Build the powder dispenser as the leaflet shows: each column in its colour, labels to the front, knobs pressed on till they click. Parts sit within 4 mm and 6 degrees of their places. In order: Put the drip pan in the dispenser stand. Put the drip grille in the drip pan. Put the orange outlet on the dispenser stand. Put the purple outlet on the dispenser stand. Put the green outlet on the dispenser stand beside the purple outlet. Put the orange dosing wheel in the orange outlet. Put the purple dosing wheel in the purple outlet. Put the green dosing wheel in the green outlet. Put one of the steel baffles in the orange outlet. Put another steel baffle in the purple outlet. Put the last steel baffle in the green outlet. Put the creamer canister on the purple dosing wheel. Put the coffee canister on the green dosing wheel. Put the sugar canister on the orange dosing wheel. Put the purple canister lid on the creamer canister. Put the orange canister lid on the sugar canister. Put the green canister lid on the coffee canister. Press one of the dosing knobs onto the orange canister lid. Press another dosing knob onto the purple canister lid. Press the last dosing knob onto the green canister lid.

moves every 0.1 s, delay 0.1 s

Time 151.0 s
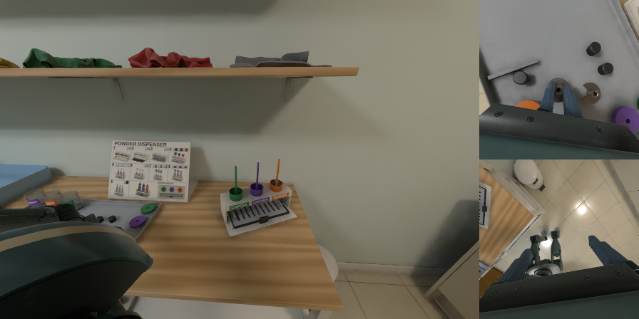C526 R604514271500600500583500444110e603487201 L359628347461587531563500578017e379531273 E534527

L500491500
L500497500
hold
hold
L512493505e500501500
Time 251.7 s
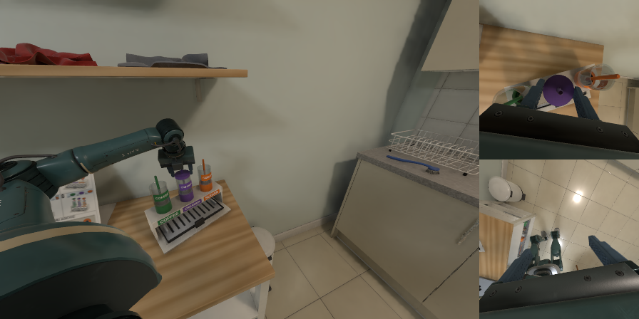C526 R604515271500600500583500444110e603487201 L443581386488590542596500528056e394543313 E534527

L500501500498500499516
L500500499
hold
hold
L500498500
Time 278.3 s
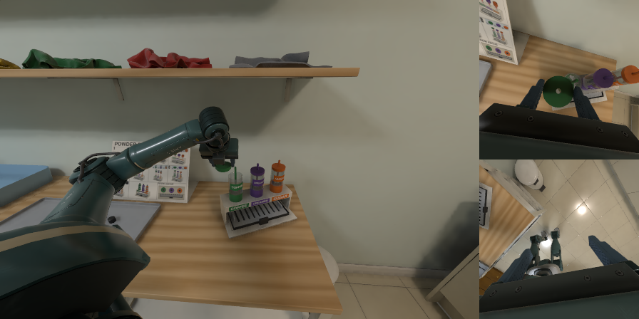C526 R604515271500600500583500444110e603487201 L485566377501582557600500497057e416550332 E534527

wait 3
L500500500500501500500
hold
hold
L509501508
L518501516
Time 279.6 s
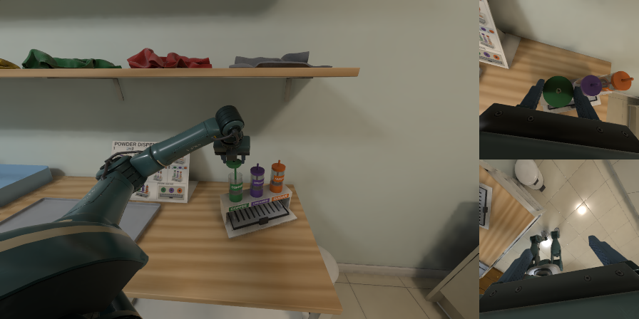C526 R604515271500600500583500444110e603487201 L495567385502582557600500497057e427552337 E534527

L501507501
L500506500
L500506500
L500504500
hold
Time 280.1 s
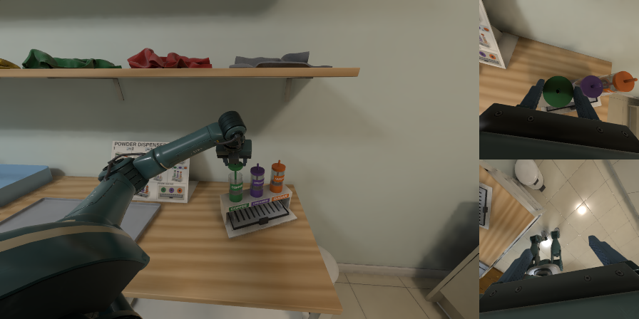C526 R604515271500600500583500444110e603487201 L496571386502582557600500497057e427553337 E534527

hold
L500508500
L500516500
L500517500e496502498
L500513500
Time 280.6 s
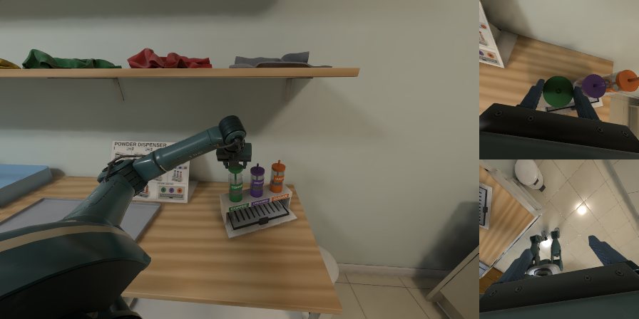C526 R604515271500600500583500444110e603487201 L496575386502582557600500496057e426555336 E534527

L500510500
L500510500
L500508500
L500508500
L500509500
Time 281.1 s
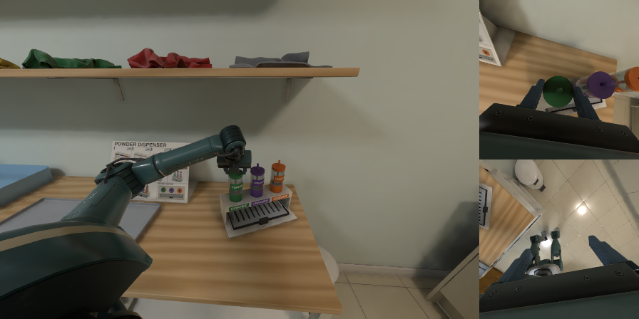C526 R604515271500600500583500444110e603487201 L496580386502582558600500496057e425555335 E534527

L500512500499500500500
L500514500
L500515500
L500516500
hold
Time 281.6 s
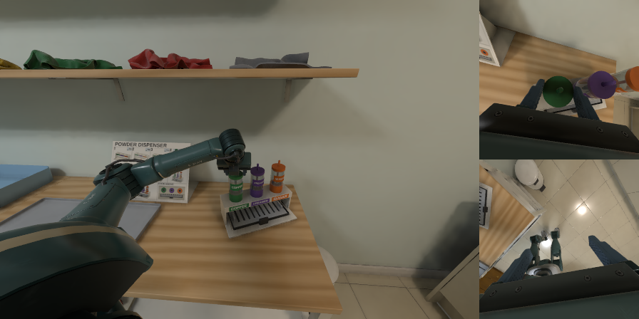C526 R604515271500600500583500444110e603487201 L496581387503581559600499496057e424556335 E534527

hold
L500508500
L500502500497500501516
L500501500
L499500500
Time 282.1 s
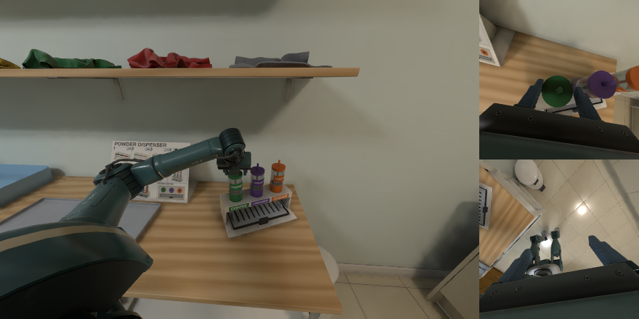C526 R604515271500600500583500444110e603487200 L496581386502581558600500496065e424556335 E534527

hold
L500498499
L499491494499499500500
L497482490
L490476491500497500500
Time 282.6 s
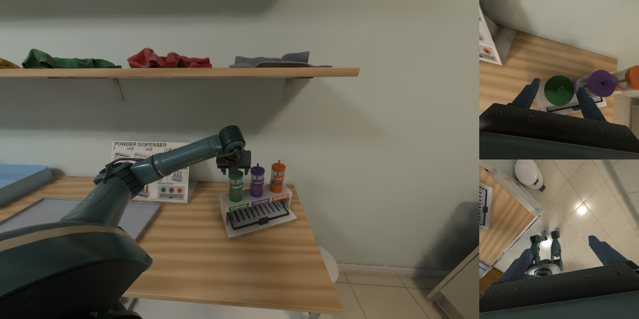C526 R604515271500600500583500444110e603487200 L495579384502582557600500497073e424555335 E534527

L481475495500495500474
L471479497500493500500
L464486496500491500500
L460495495500490500500
L459502495500489500500
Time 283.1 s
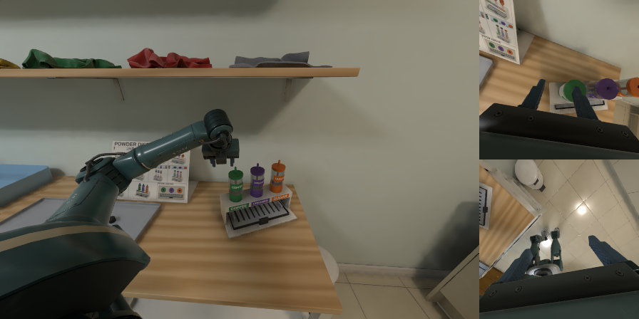C526 R604515271500600500583500444110e603487201 L482569381495582557600500509049e418551333 E534527

L456511494500488500500
L452517492500487500500
L448521491500486500500
L447522490500486500500
L447522489499486500500
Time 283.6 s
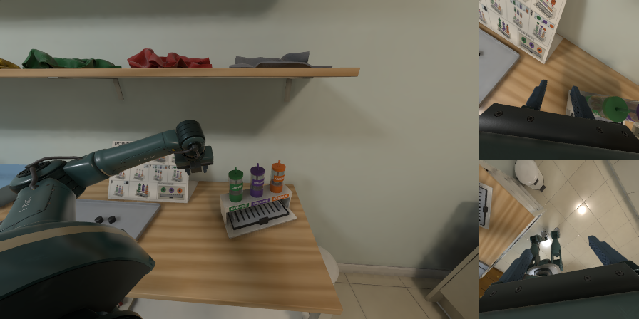C526 R604515271500600500583500444110e603487201 L457576378483582555595499531047e401547320 E534527

L447522488499486500500
L447521487500486500500
L447522486500486500500e480479464
L447522485500486500500
L448522484500485500500
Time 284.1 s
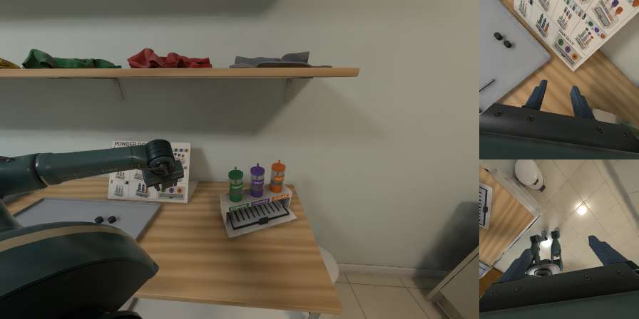C526 R604515271500600500583500444110e603487201 L429587371470582548584500554047e387535301 E534527

L448521483500485501500
L448521482500486500500
L449521481500486500500
L449522480499486500500
L450522480499486500500
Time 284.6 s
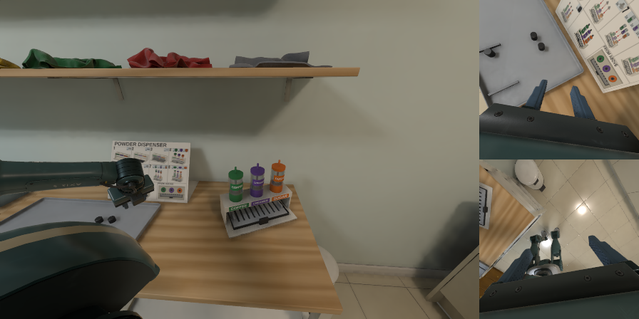C526 R604515271500600500583500444110e603487201 L402598362458582539568499574047e382526286 E534527

L450522479500486500500
L450521478500486500500e498496486
L450521477500485500500e498498488
L452522476500486500500e499499491
L452522475500486501500e499500493
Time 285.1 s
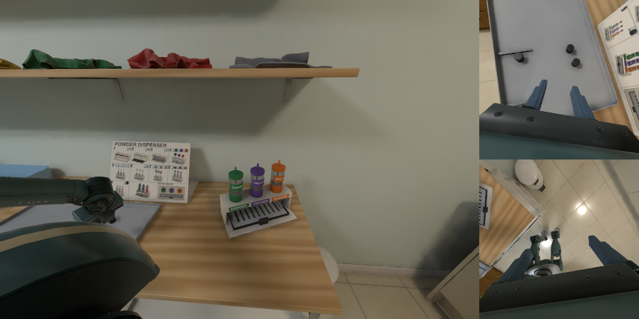C526 R604515271500600500583500444110e603487201 L376610350450582527546500589047e381522278 E534527

L453521475500486500500
L453521475500486500500
L457520476500487500500
L463518478500488500500
L472513482500491500500
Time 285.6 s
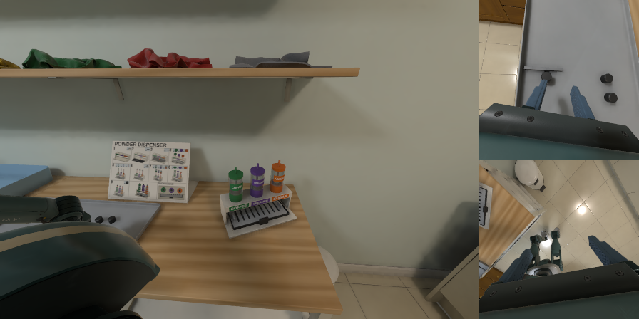C526 R604515271500600500583500444110e603487201 L352621337445582514524500597047e381523276 E534527

L481509487500494500500
L490505494
hold
hold
hold
hold
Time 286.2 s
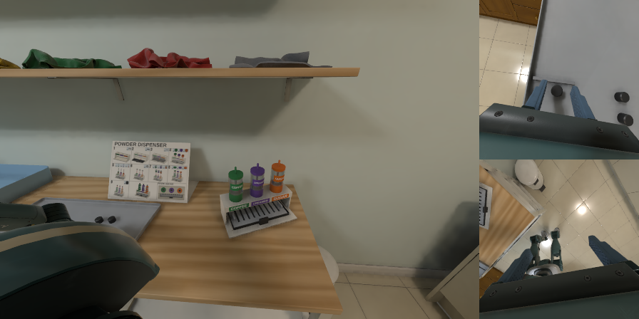C526 R604515271500600500583500444110e603487201 L345624333444582510516500599047e381524276 E534527

hold
L500510500
L500520499
L500522500
L500516500
L500509500
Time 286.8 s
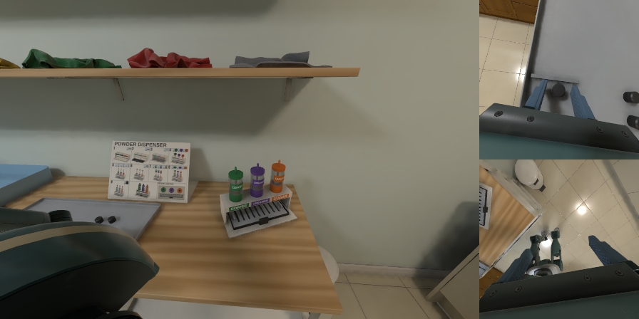C526 R604515271500600500583500444110e603487200 L345631332444582510516500599047e381527280 E534527

hold
hold
L500499500499499500468
hold
L500500500500500501500
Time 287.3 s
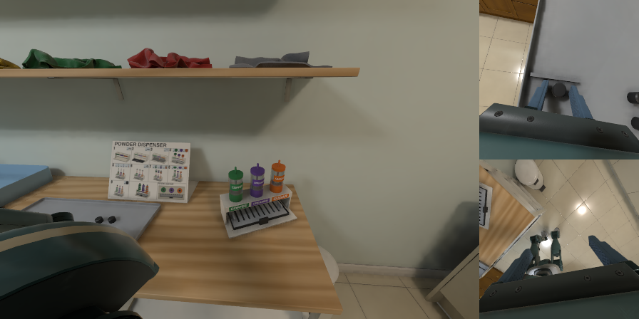C526 R604515271500600500583500444110e603487201 L345633332444582509516500599037e381528281 E534527

hold
hold
hold
L501500500
L501495500
L500489500
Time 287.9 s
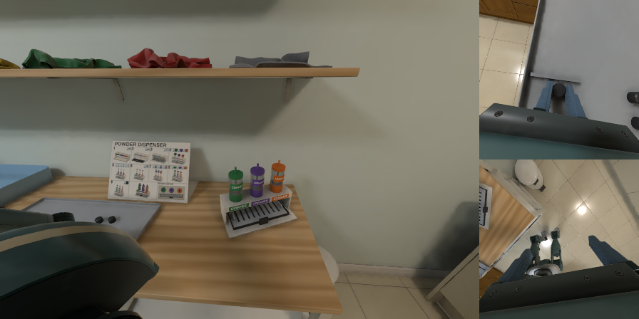C526 R604515271500600500583500444110e603487201 L345633332443582509516500599025e381528281 E534527

L499482500
L499479500
L500484500
L500491500
hold
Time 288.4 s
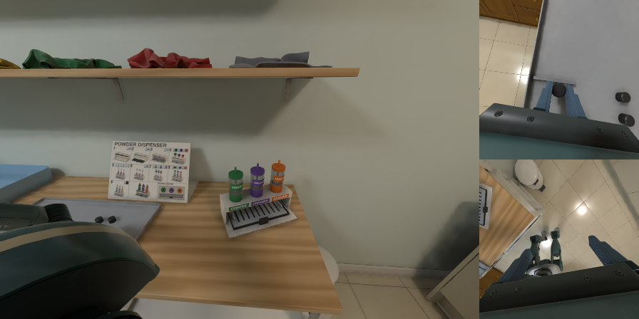C526 R604515271500600500583500444110e603487201 L345624333443582509516500599025e381524277 E534527

hold
hold
L513495508
L526489518
L538486526e500505508
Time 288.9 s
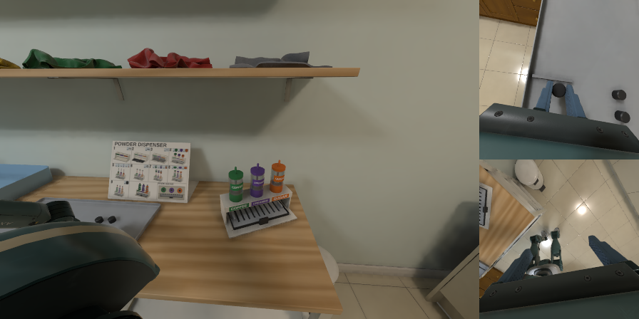C526 R604515271500600500583500444110e603487201 L349622335443582509516500599025e381523277 E534527

L543485529
L547484531
L547483531500501500500
L547483532500507500500
L547484532500514500500
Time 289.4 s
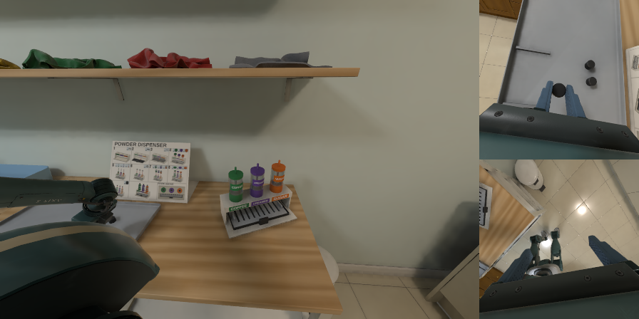C526 R604515271500600500583500444110e603487200 L372614350443582510517500598025e382527284 E534527

L548484532500518500500
L548483532500519500500e503512515
L548483532500519500500e504514517
L549483531500519500500e507514521
L550484530500519500500e508514522
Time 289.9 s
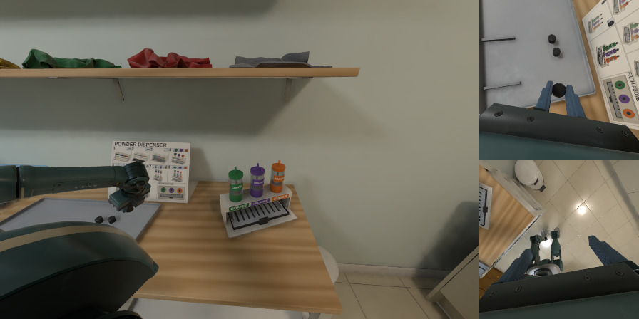C526 R604515271500600500583500444110e603487201 L397605367449582527548500588025e384532293 E534527

L551484530500519499500
L551483529500518499500
L551483528500518500500
L551483527501519500500
L552483527501519500500
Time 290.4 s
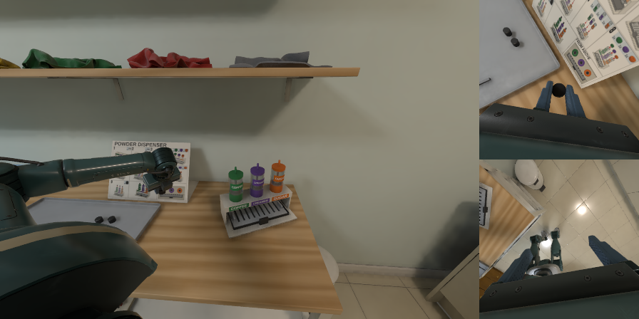C526 R604515271500600500583500444110e603487201 L423596382461582542574500567025e389540306 E534527

L552483526500519500500
L553484525500518500500
L554484523500518500500
L554483521500519500500
L555483520501519499500e529506524
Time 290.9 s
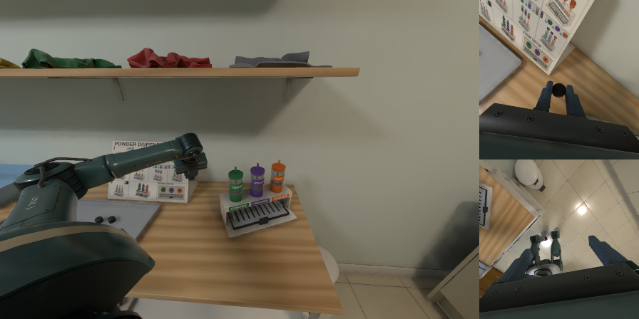C526 R604515271500600500583500444110e603487201 L451588395477582552592501539025e401548321 E534527

L555483519501519499500e531503523
L556484517500519500500e533503522
L557485515500519500500e535501521
L558486513500519500500e536500519
L558486510501519500500
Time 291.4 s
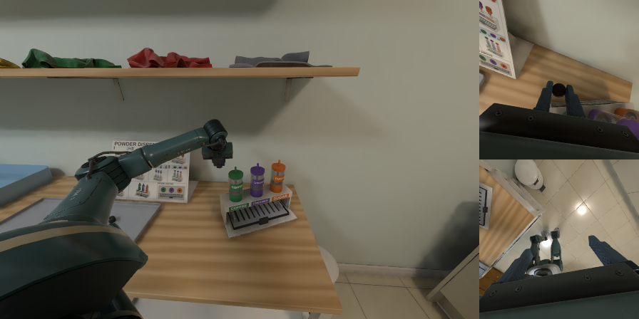C526 R604515271500600500583500444110e603487201 L480579404496582557600500506025e418550333 E534527

L559487507501519499500
L559487503500518499500
L559487499500515500500
L558488494500512500500
L557490489
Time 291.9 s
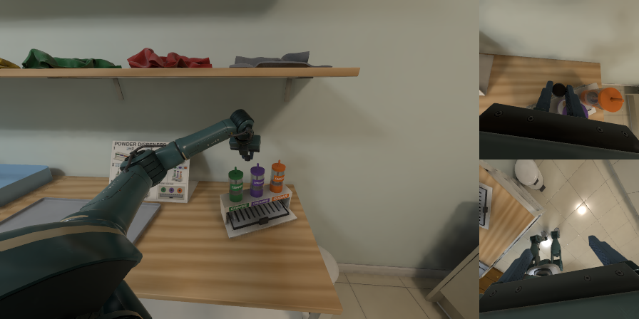C526 R604515271500600500583500444110e603487201 L511573406514582555597500475025e438549340 E534527

L554491484
L548492479
L541493477
L530495479
L519497484500501500500
